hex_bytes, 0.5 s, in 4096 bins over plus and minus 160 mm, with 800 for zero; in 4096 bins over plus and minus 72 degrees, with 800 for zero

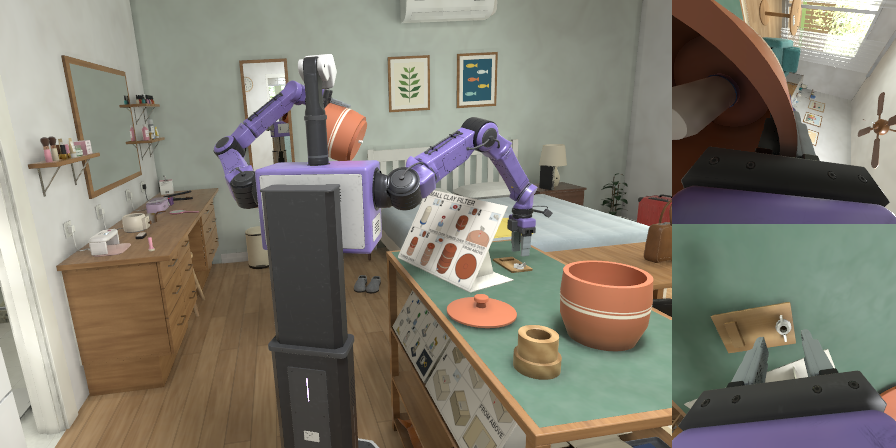R 625 525 1532, 0 100 0, 17 0 -99, 48. L 37 5 1735, 91 34 -26, 32 -94 -10, 14. Base. Camera 601, -1 25 97, 100 6 0

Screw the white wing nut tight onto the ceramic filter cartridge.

7FC8019B48008008007DF800800800800800800FFF800800800
